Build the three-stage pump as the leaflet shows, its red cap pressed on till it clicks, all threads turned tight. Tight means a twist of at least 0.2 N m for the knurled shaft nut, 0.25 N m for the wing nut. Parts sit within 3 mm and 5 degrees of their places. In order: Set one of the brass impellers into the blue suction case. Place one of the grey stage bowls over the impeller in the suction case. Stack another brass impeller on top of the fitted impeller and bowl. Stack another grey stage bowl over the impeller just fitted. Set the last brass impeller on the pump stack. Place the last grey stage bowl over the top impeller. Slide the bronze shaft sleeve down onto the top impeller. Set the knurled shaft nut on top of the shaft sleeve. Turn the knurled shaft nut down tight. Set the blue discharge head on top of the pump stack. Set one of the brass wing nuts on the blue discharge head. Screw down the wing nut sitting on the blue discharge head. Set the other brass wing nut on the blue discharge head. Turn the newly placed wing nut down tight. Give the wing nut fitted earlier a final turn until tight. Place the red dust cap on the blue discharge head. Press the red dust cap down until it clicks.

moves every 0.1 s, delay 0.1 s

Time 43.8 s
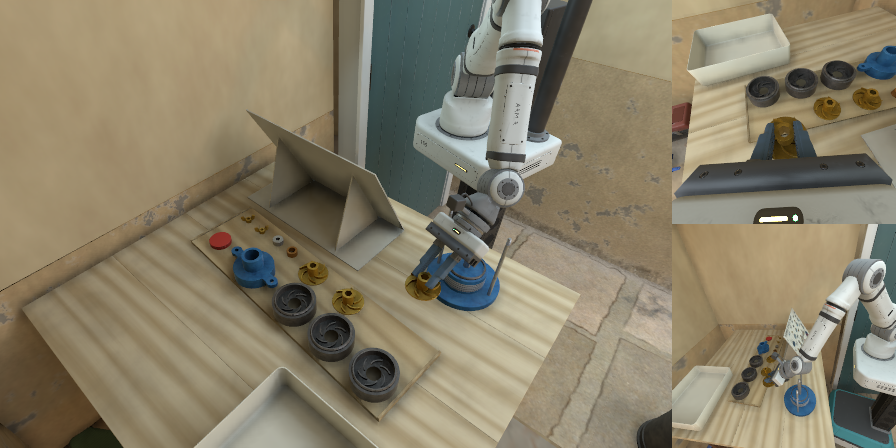C542 R539660388439566456441500581026e582550471

R535464528500496500500
R536468531
R537472534500498500500
R538478536
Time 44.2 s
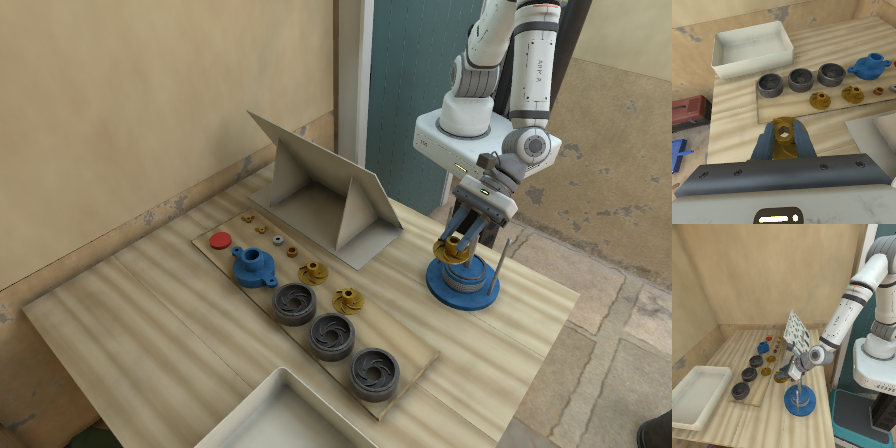C542 R553646400441565453438500578026e589537486

R540483536
R541488536500499500500
R540492536
R533495531501499500500
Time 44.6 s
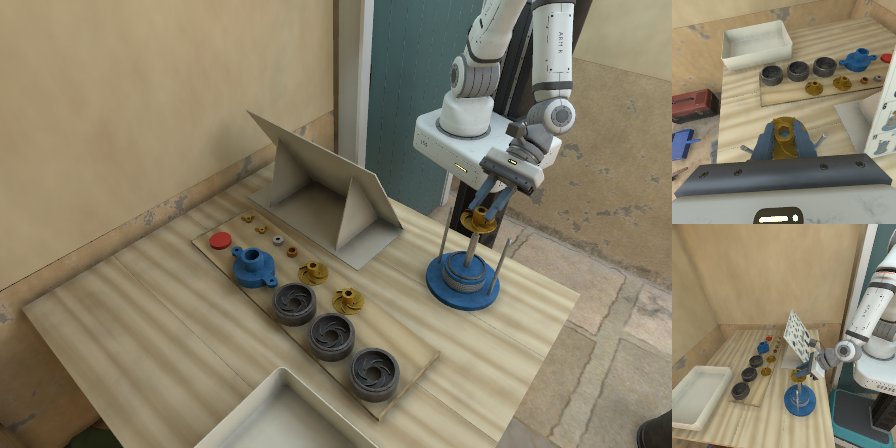C542 R569639414442565451436500577026e596529500

R524497522
R513499511
R504500504500500500500
hold
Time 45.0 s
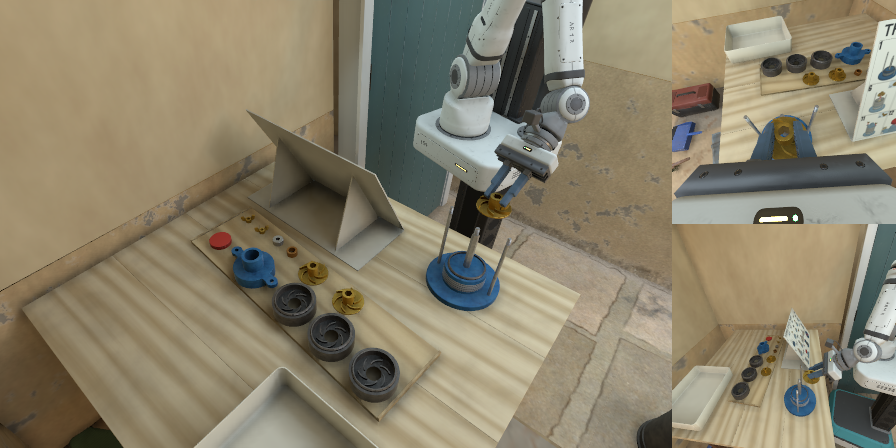C542 R577638422442566452436500576026e599527507

hold
hold
R491499491
R481501481
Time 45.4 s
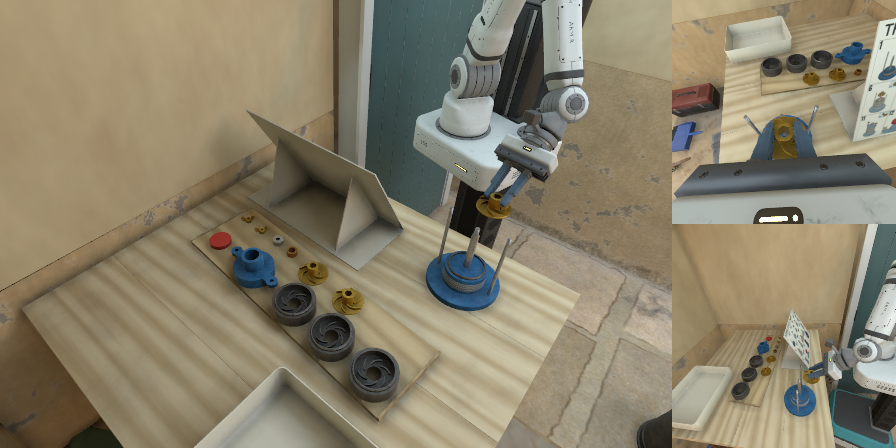C542 R577638421442566451435500576026e599527508

R475507475
R478513478
R487517487
R495520495
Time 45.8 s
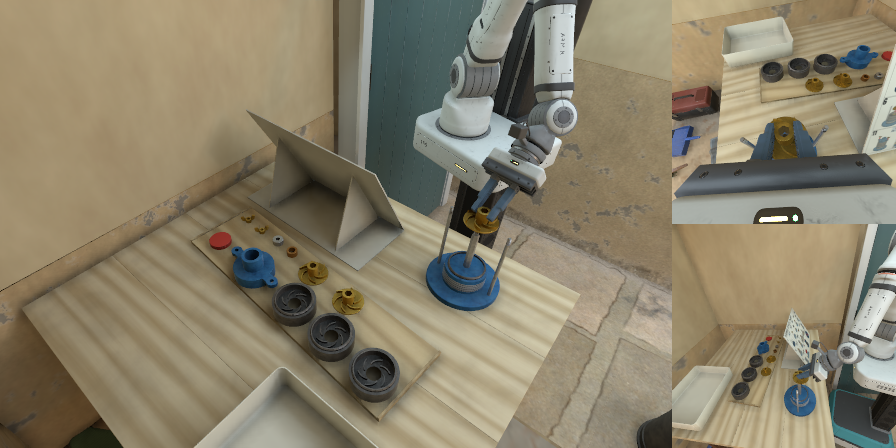C542 R568642413442566451435500576026e596529500

R500521499
R500521500
R500523501
R500529501
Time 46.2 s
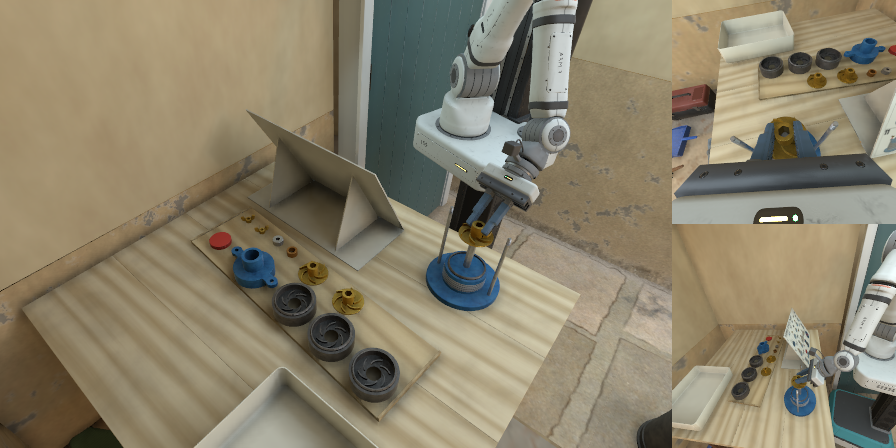C542 R568650412442566451435500576027e597533493

R500540500
R500547499
R499543499
R500531499
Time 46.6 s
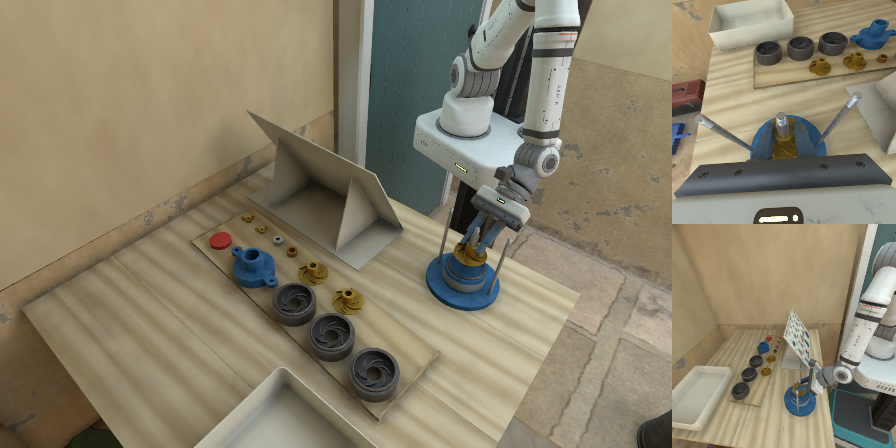C542 R568667412442566451435500576026e598541481

R500520499
R500513499
hold
hold
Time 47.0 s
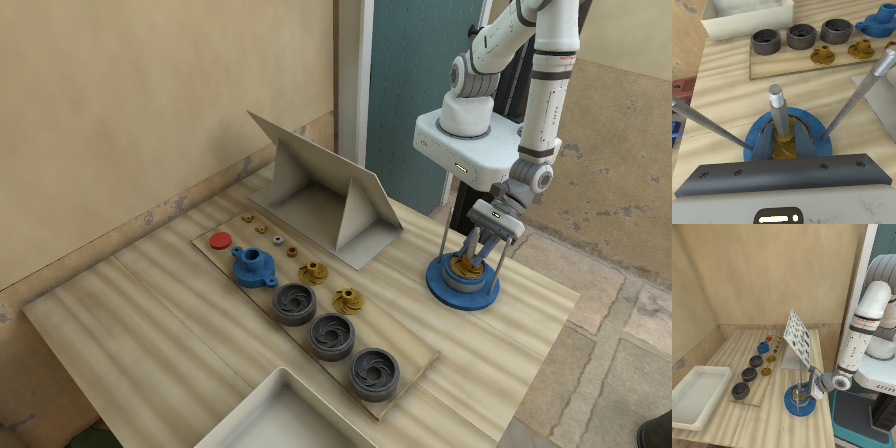C542 R568674412442566451436500576026e598548473

R500502499500500500514
hold
hold
hold
hold
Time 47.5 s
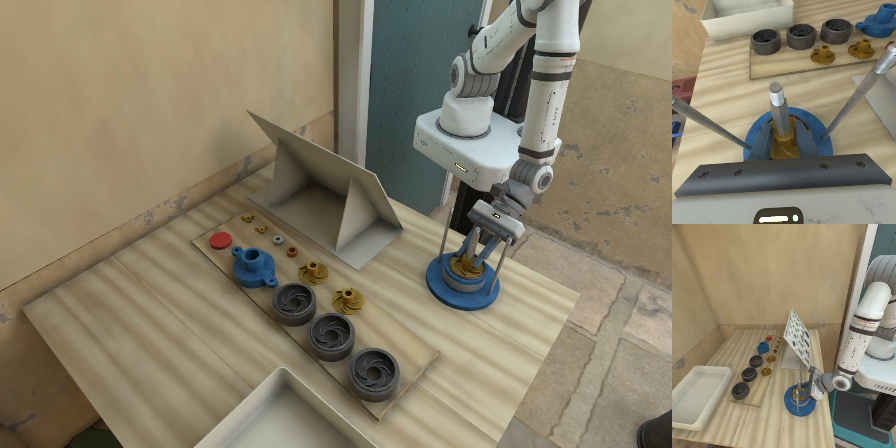C542 R568675412442565451436500576036e598548472

hold
R501498501
R504489504
R508477508
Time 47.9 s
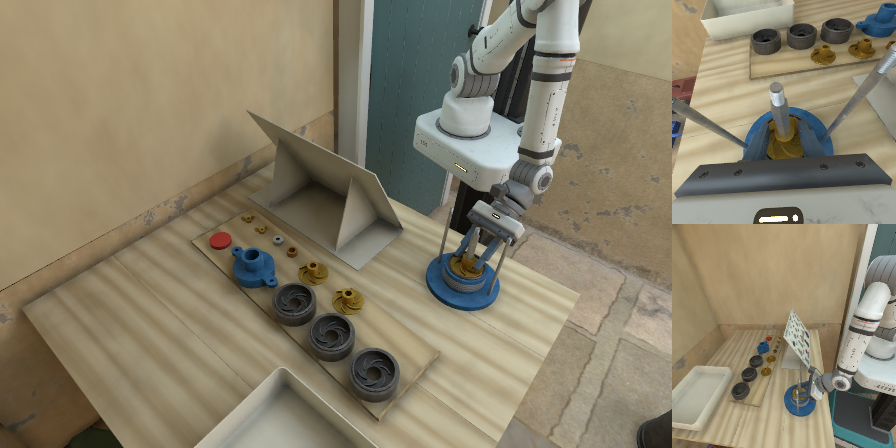C542 R568675412442566451436500576040e598548472

R511463511500501500500
R510454509500502500500
R502452502500503500500
R492456494500505500500
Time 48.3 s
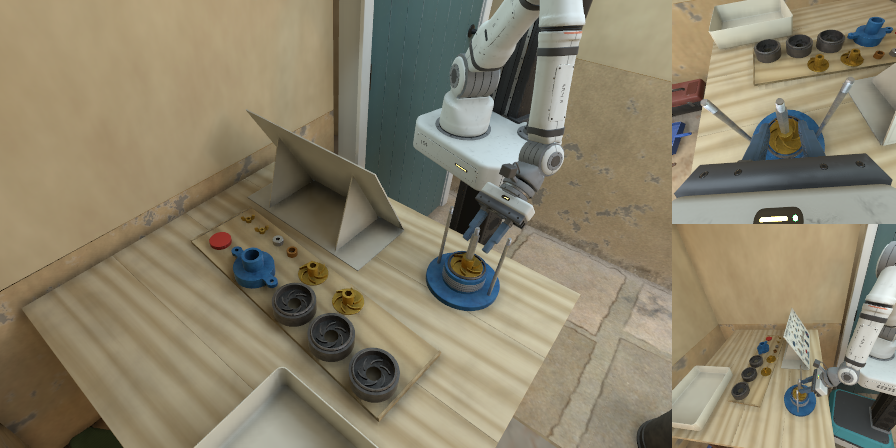C542 R571662415442565452436500577040e600539484

R480465482500507500500
R472475473500508500500
R466488466500509500500
R463499463500510500500
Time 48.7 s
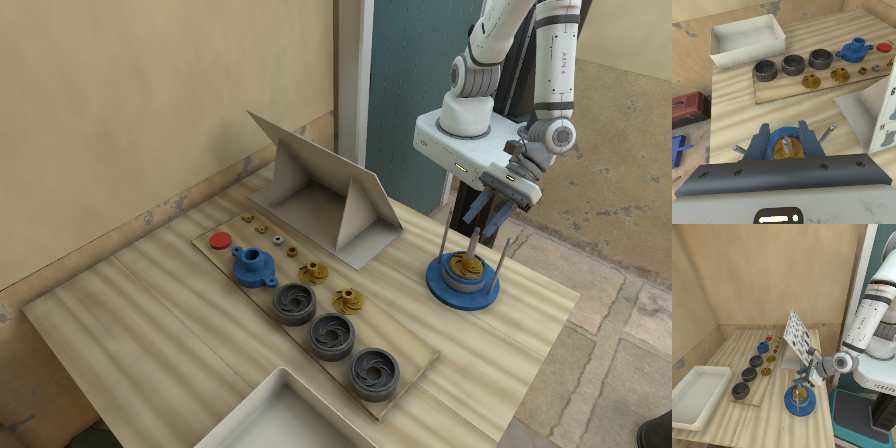C542 R565647409438565457443500582040e596534491

R463511462500510500500
R465519462500509500540
R467525463500508500540
R467526463500507500540
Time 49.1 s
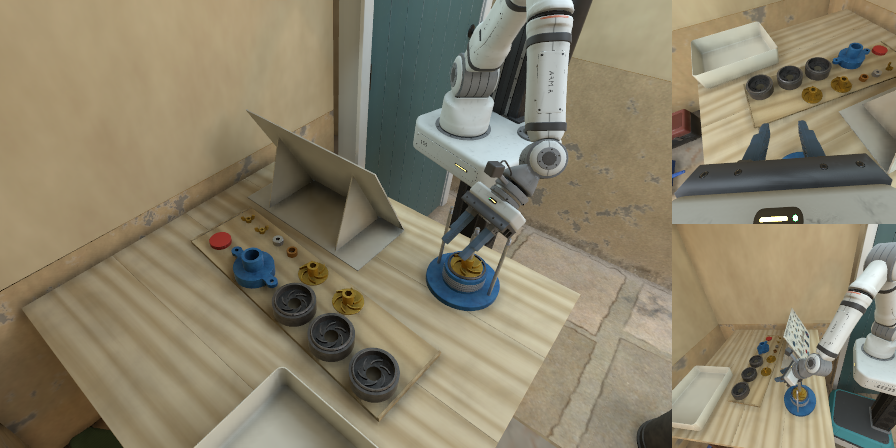C542 R551650395433566466455500589040e591543478

R466526464500506500540
R465524463499505500540
R465522463499504501540
R465522462499504501536
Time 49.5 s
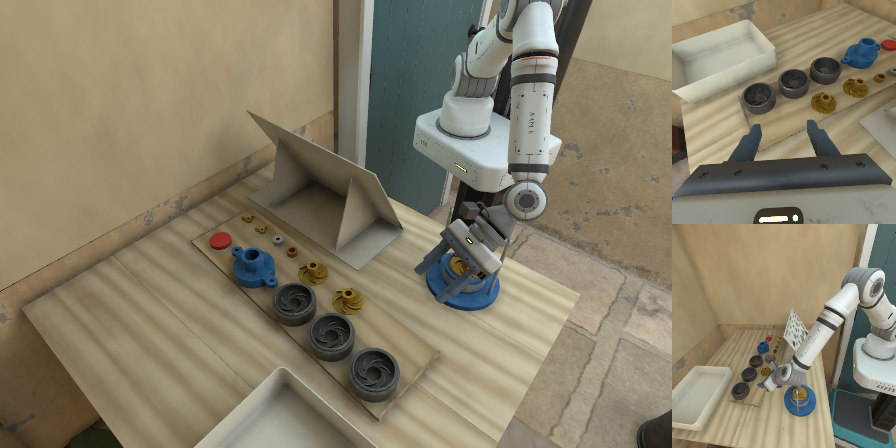C542 R537660380430566472463500593070e584557464

R467522461500504500500
R467523461500504500500
R469524461499505500500
R470525464499505501500
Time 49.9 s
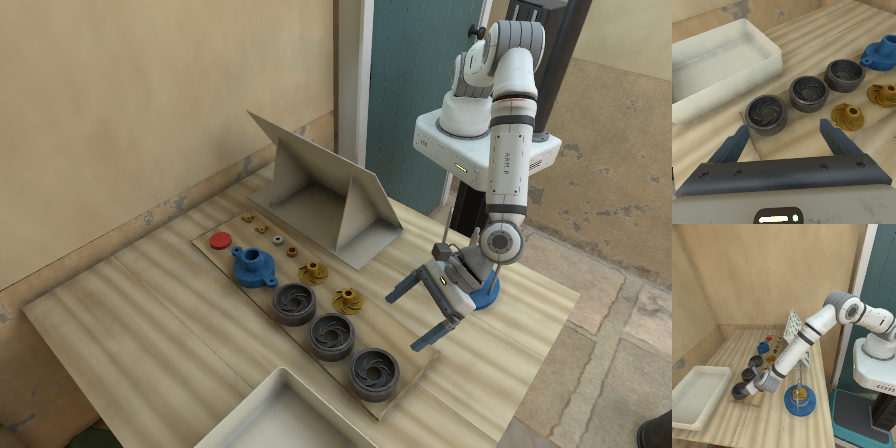C542 R523669365429566477469499595105e577575453

R475521470499505501500
R481516479500503500500
R490508489499502500500
hold
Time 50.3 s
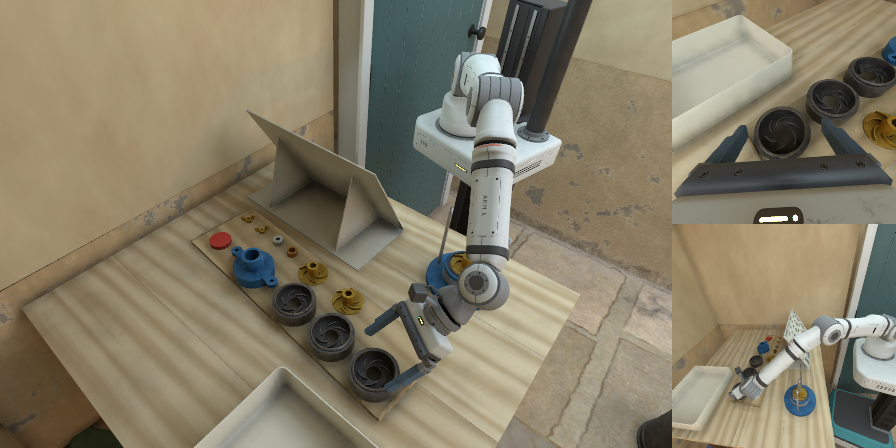C542 R513678353427566482476500597106e572597446

R501499499
hold
hold
R500508500500499500500
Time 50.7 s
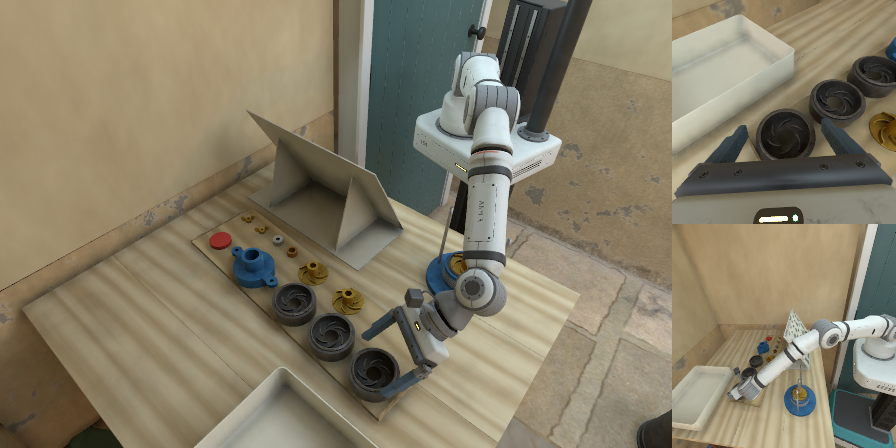C542 R512678352427566482476500597106e572599445

R499517500
R499522500
R499520499500499500500
R500511500
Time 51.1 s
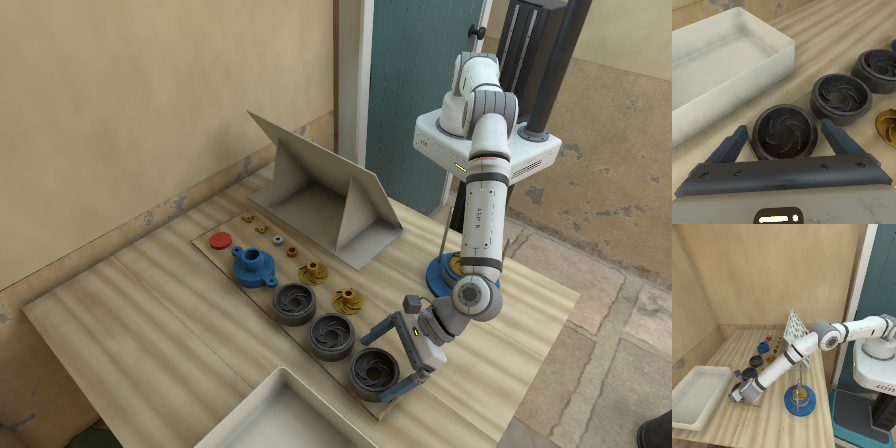C542 R512684352427566481475500597106e571603444

hold
R500500500
R500500500500500500460
R500500500500500500460
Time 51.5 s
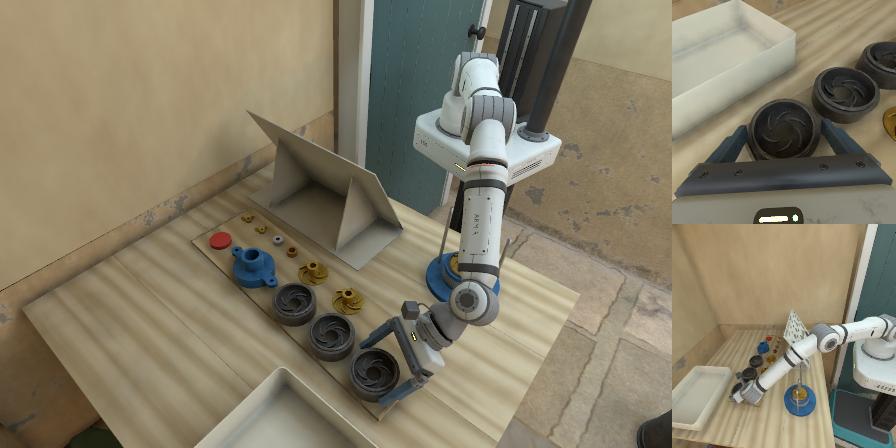C542 R512687352427566481475500597106e571605444

R500499500500500500460
R500499500500500500460
R500499500500500500490
R500499500500500500490
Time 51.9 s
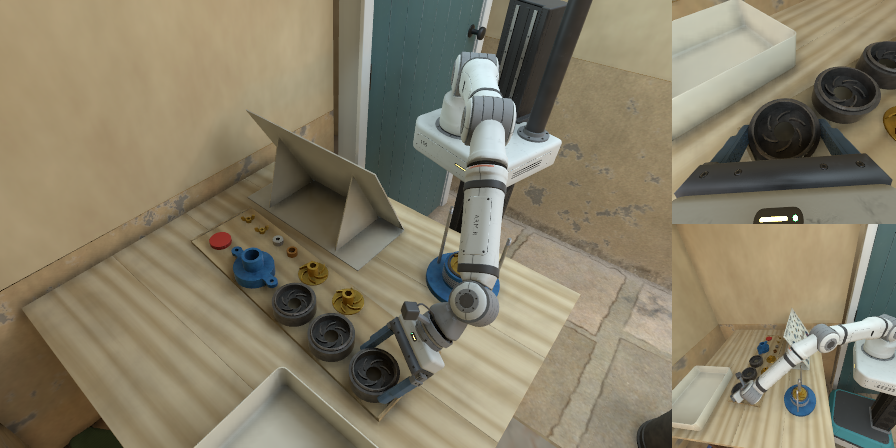C542 R512687352427566481475500597095e571605444

R500499500500500500490
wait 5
R506489508500497500500
R514479516500495501500
R523466526500493501500
R531463533500492500500
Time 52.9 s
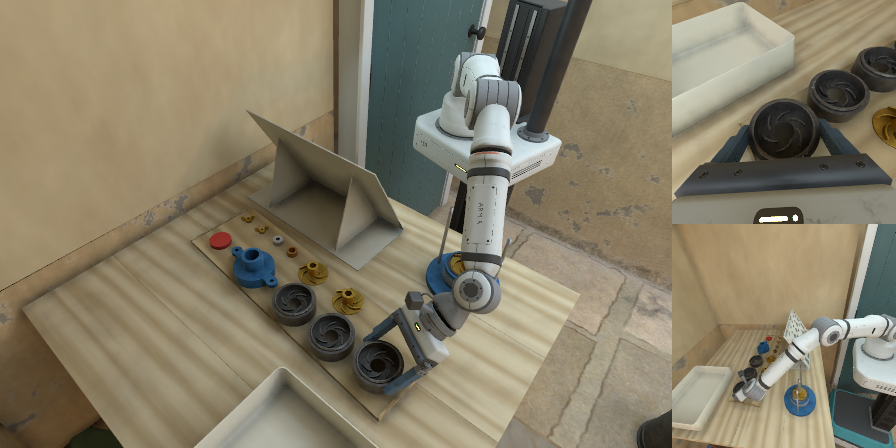C542 R515683356428566477470500595095e572596446

R534464537500491500500
R535466540500491500500
R535467540500492501500
R534467540500492501500
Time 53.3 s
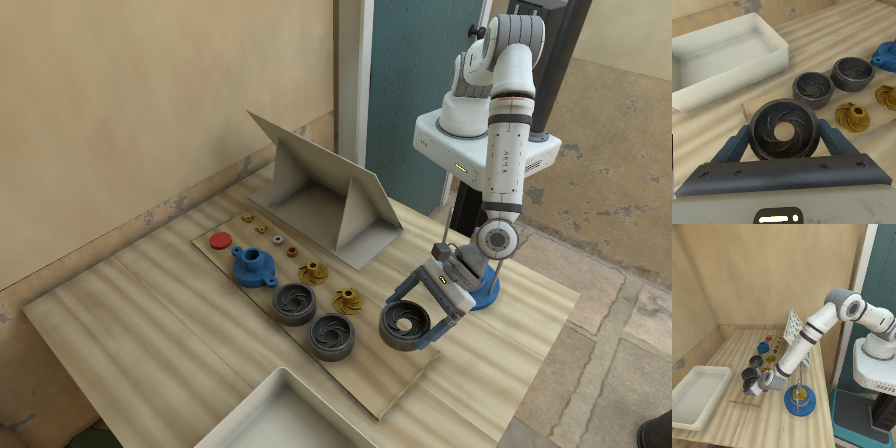C542 R528669370432566468458500591095e578570456

R533466540500492500500
R533466540500491500500
R533466539500491500500
R535467539500491501500
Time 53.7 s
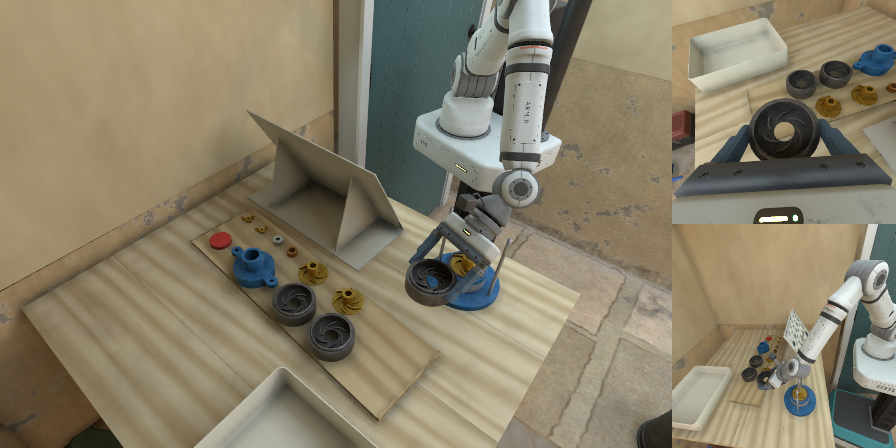C542 R541657386436566460448501585095e584551470

R535468539500491501500
R536470540500491501500
R538474540500492500500
R540479540500493500500
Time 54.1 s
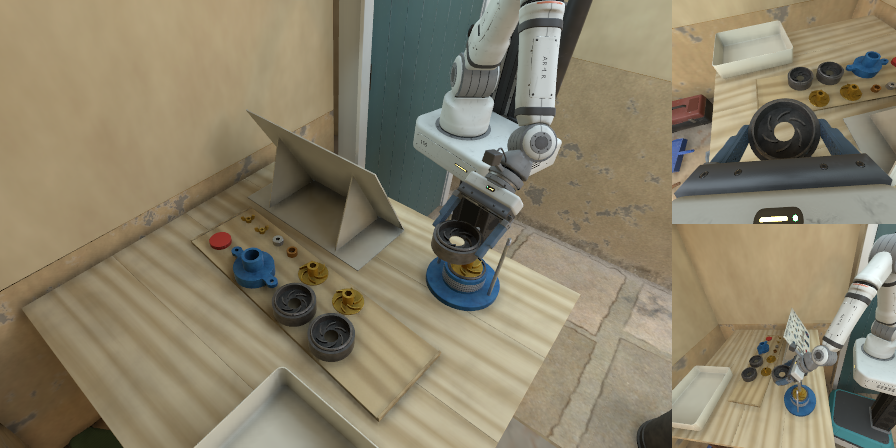C542 R556645401441566453437500578095e590536488

R542485540500494500500
R542489538500495501500
R535493532500496501500
R527496523
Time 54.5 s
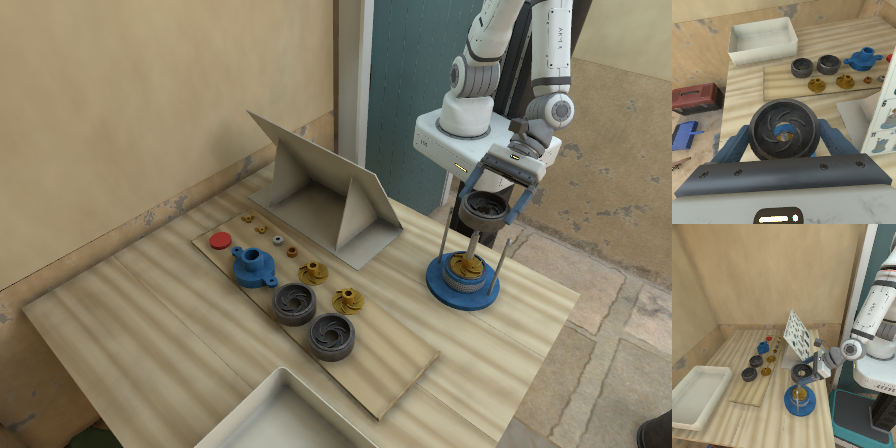C542 R572640417445566448431500572095e596528504

R514498512500499500500
hold
hold
hold
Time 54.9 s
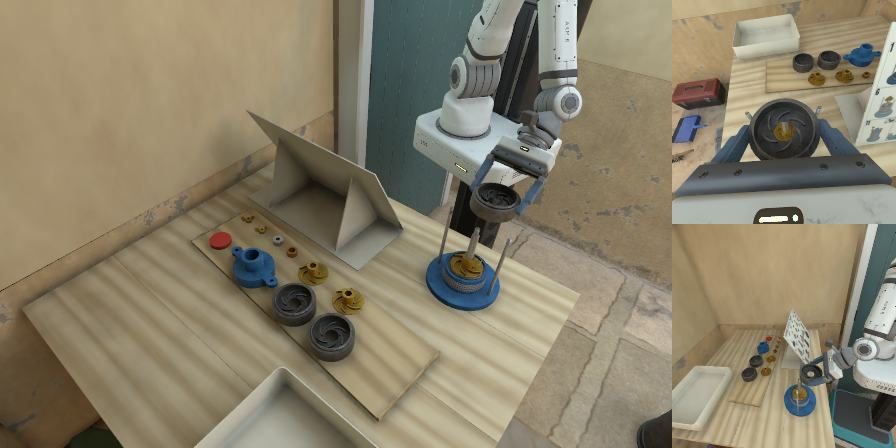C542 R577639422446566447430500571095e598526509

hold
R491499490
R482500481
R477507477
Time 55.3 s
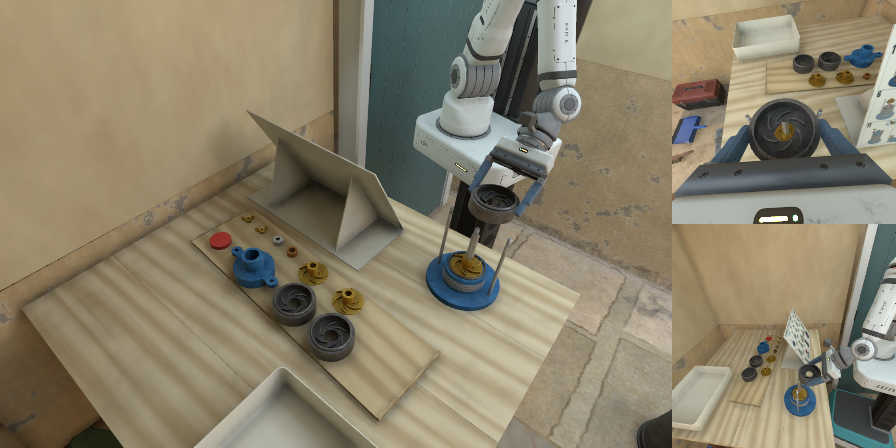C542 R575639419446566447430500571095e598527508

R481515481
R489526489
R496535495
R500543500
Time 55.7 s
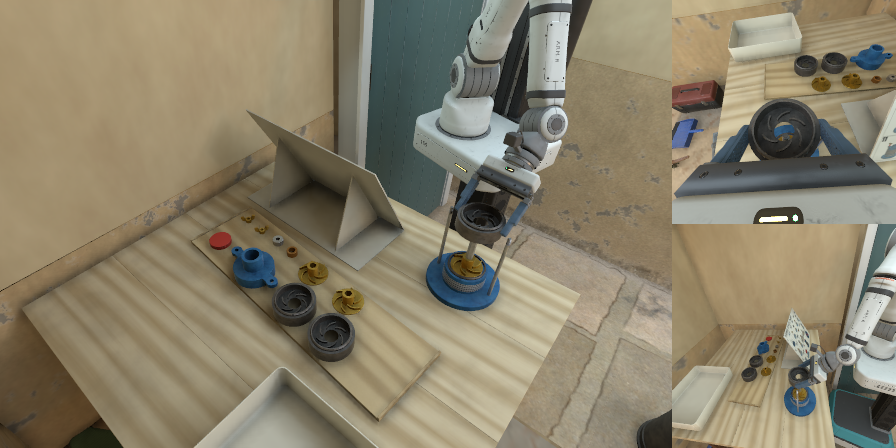C542 R568647412446566447430500571095e596531498

R501546501
R501545501
R501540501
R501531501
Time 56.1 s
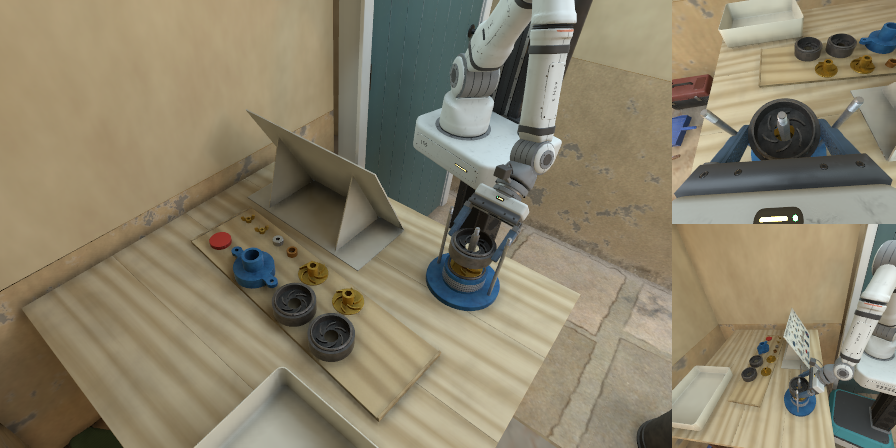C542 R568666412446566447430500571095e597540482

R501521501
R500513501
R500509500
R500505501
